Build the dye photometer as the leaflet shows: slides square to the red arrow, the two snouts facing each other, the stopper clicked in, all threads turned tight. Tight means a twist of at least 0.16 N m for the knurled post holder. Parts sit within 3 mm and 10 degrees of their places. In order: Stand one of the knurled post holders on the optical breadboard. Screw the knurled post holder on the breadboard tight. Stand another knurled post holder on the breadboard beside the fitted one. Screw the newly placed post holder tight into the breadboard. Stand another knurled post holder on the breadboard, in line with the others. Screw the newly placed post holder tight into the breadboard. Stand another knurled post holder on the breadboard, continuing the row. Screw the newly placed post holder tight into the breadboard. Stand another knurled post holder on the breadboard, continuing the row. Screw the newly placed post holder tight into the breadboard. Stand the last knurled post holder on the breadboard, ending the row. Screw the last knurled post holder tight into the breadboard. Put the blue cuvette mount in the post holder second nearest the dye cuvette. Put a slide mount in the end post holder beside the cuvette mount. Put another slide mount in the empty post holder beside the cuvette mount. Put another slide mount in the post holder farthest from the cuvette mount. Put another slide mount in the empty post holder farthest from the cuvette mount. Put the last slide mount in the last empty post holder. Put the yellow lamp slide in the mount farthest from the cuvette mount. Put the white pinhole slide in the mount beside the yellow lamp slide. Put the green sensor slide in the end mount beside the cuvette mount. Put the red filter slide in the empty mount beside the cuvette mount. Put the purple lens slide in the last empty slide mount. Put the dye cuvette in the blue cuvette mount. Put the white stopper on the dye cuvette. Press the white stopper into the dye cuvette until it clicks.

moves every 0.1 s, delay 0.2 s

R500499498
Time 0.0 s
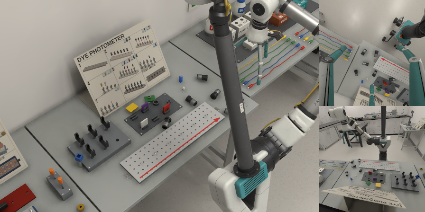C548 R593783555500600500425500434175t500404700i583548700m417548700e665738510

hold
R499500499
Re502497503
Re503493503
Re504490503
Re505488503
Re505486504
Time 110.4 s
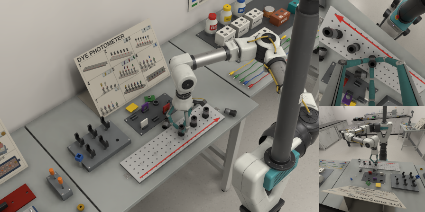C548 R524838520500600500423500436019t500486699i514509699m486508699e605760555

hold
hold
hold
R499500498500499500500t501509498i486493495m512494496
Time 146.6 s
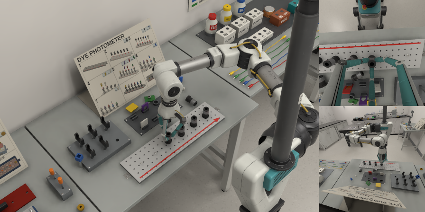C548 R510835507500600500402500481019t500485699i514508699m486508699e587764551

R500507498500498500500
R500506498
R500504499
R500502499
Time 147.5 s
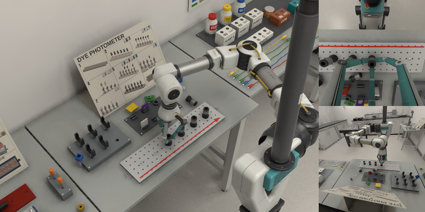C548 R510838507500600500402500478019t500485699i514508699m485509699e587765551

R499500498500569500500
R499500499500572500500
R500500499501573500500
R500500499501573500500e500500500
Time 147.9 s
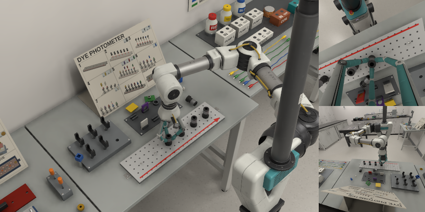C548 R510838507500600500408500539019t500485699i514507699m485508699e587766551

R500500499500573500500
R500500499500572500500
R500500499500573500500
R500500499500573500500
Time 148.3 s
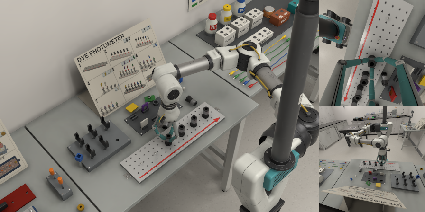C548 R510838507500600500462500593019t500485699i514507699m485508699e587766551

R500500498500573500500
R500500498500572500500e501500500
R500500498500572499500
R500500499501572499500
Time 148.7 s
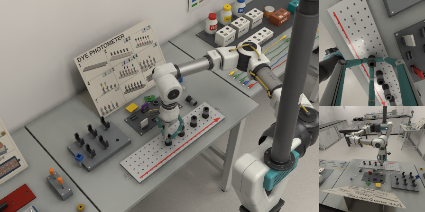C548 R510838507500600500539500592019t500485699i514507699m485508699e587767551

R500500499501572499500
R500500499501572500500
R500500498500573500500
R500499498500573500500i484490494
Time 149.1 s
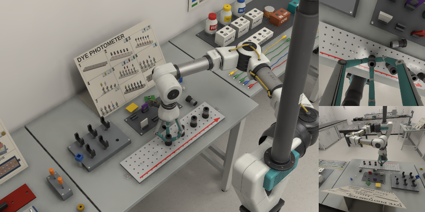C548 R510838507500600500593500538019t500485699i514507699m485508699e587767551

R500499498500573500500
R500499499500572500500
R500500499501572500500e501501500
R500500499500572499500
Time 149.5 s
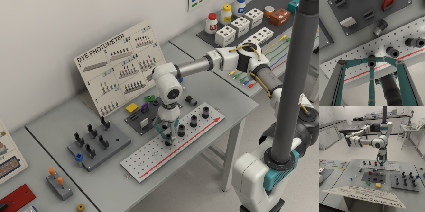C548 R510838507500600500592500461019t500485699i515507699m486508699e587768551

R500500498500572499500
R500500498500572499500
R500499498500572500500
R500499498501573500500
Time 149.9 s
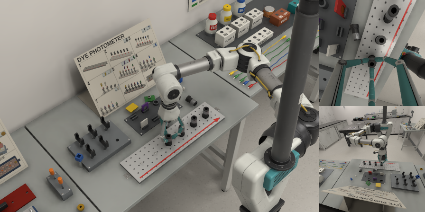C548 R510838507500600500538500407019t500485699i515507699m485508699e587769551

R500499498501573500500e501501501
R500499498500573500500
R500499499500569500500
R500499499500550500500
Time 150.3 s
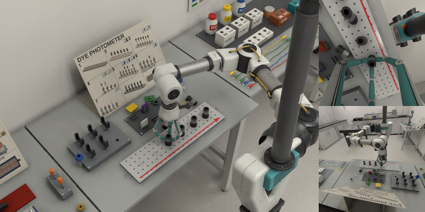C548 R510838507500600500461500408019t500485699i514507699m485508699e587769551

R500499499500529500500
hold
hold
Ri483491494
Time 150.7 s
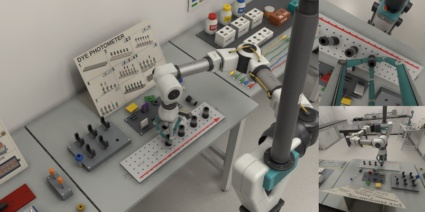C548 R510838507500600500420500440019t500485699i514507699m485508699e587769551

hold
Rt500511497i487493496m510491496
R499500498500499500500t500504499i496497499m504497499
R499500498500498500500t500499500i501500500m499500500
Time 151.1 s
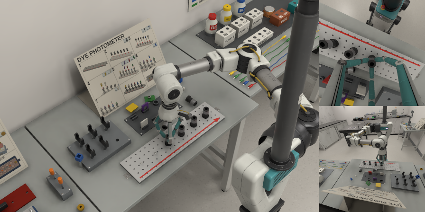C548 R510838507500600500419500441019t500485699i514507699m485508699e587770551

R499500498500496500500t500499500i501500500m499500500
R500500499500490500500t500499500i502501500m498501500
R500499499500471500500t500498500i502501500m498501500
R500499499500451500500t500495500i504503500m496503500
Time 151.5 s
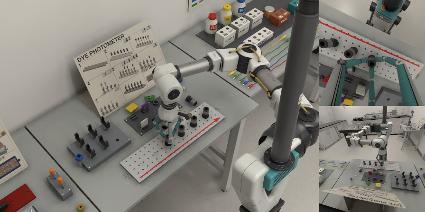C548 R510838507500600500420500439023t500482700i516508699m484508699e587770551

R500499499500435500500t500495500m497502500
R500499499500428500500
R500499499500425500500i501501500e501496500
R500499498500424500500m500501500
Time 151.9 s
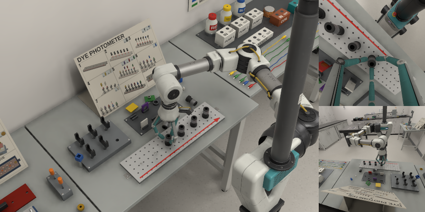C548 R510838507500600500460499408033t500477700i520511700m480511699e587769551

R500499498500423500500
R500499498500423500500
R500499499500423501500
R500499499500424501500
